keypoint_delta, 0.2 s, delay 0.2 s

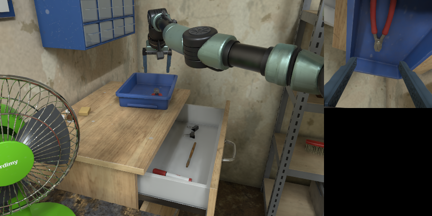R -19 282 994, -2 86 50, -100 0 -5, 80. Camera 558, 0 42 91, 100 -1 0

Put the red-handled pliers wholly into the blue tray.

done
